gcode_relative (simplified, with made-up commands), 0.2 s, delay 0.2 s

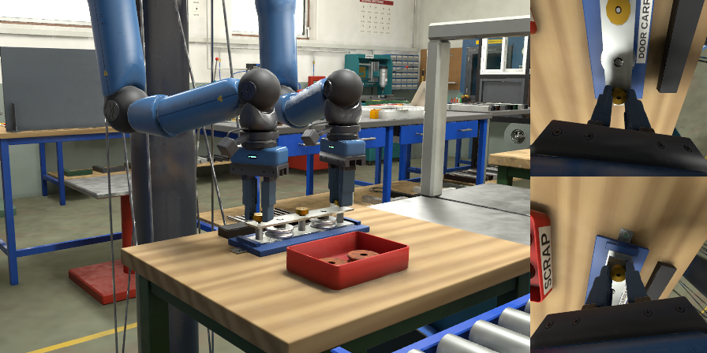R 413 -84 945, 0 0 -100, -90 -44 0, 24. L 412 124 946, 0 0 -100, -98 18 0, 23. Base. Camera 1235 -698 1191, -78 60 -17, 61 80 0

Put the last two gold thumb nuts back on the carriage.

T1 G91 G1 X0.1 Y0.1 Z0.0 A-0.4 B0.2 C-25.6 S12.8
T2 G91 G1 X-0.5 Y0.5 Z-0.1 A0.0 B0.0 C-25.6 S12.5
